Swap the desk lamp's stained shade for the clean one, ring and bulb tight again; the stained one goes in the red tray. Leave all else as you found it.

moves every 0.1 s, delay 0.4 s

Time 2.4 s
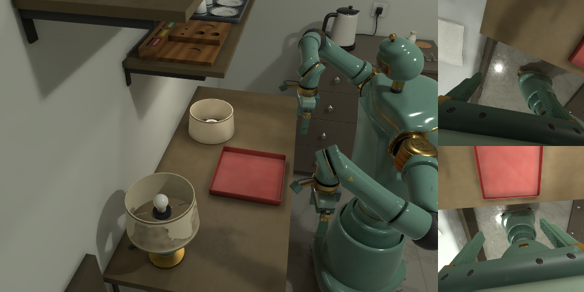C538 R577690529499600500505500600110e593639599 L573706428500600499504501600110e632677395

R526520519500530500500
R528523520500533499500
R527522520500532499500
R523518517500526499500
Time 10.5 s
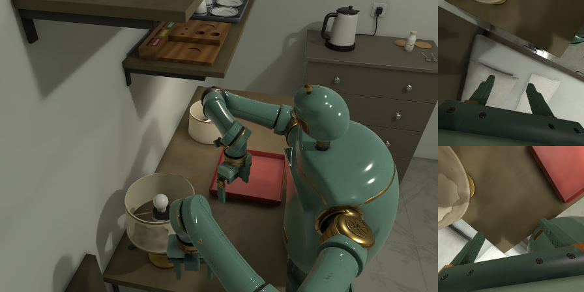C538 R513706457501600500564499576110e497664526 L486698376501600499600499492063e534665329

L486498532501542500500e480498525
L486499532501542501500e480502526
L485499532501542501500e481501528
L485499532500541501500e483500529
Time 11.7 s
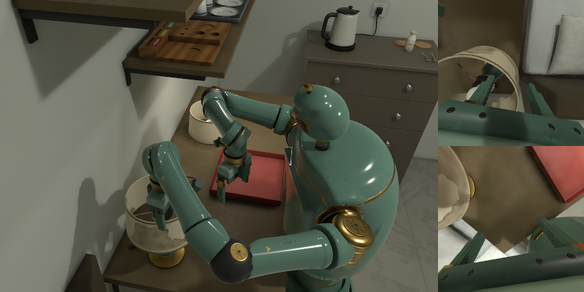C538 R513706457501600500564499576110e497664526 L465696418501600500456500410063e508664365

L493501518501522501500
L496500508500512501500
L499500502
hold
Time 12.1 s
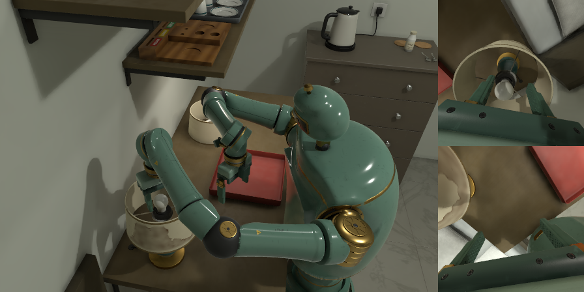C538 R513706457501600500564499576110e497664526 L459697433501600499412500453063e503665381

hold
L500499500
hold
L501502502
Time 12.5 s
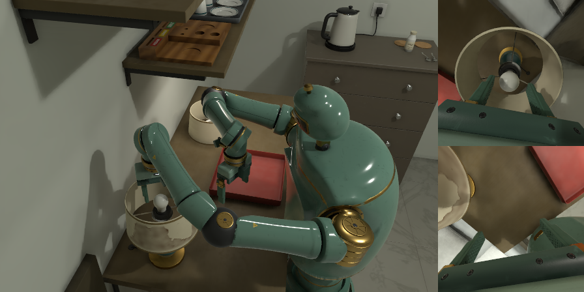C538 R513706457501600500564499576110e497665526 L457697438500600500404500474063e503667388

L501508505500498500500
L501514506500497500500
L501519504500496500500
L501520501
L501516500500498500500
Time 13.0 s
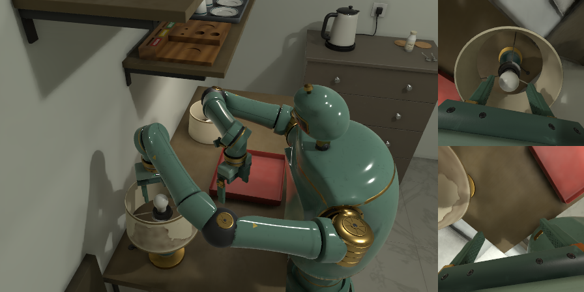C538 R513706457501600500564499576110e497665526 L457698438500600500404500473063e503667388

L501510500
hold
L500500500
L500499500501500500492
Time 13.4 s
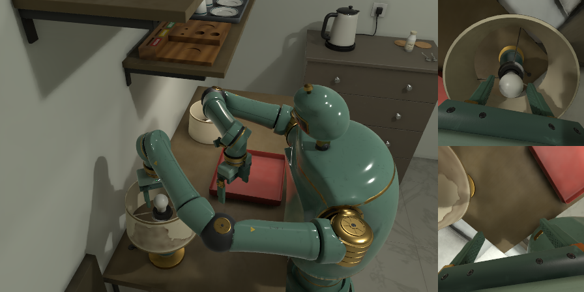C538 R513706457501600500564499576110e497665526 L457706440500600500405500469063e502673388

hold
L501500500500500500492
hold
L501499500500500500492
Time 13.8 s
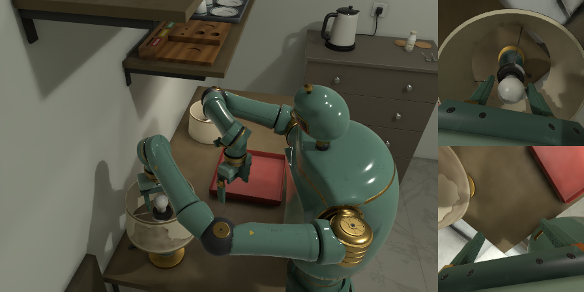C538 R513706457501600500564499576110e497665526 L457708440500600500405500468063e502675387

hold
L500499500500500500492
hold
L500499500500498500500
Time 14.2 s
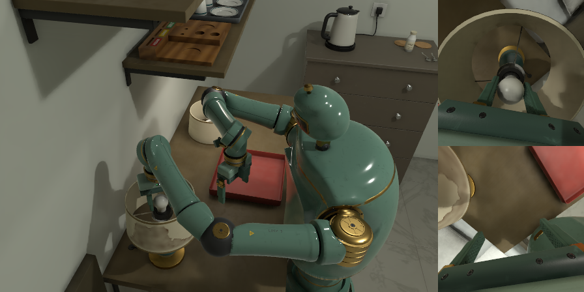C538 R513706457501600500564499576110e497665526 L457709440500600500405500468047e502675387

L500499500500489500500
L500499500500476500500
L500499500500461500500
L500499500499450500500
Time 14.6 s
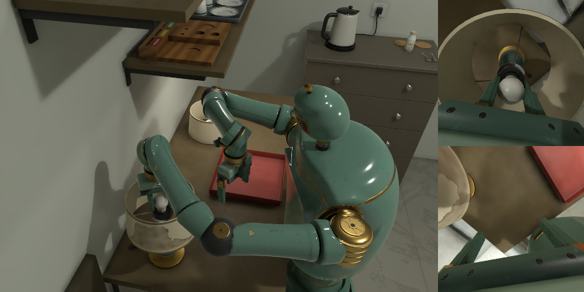C538 R513706457501600500564499576110e497665526 L457708440500600500405500468043e502675387

L500499500499446500500
L500499500499446500500
L500499500499445500500
L500499500500446500500
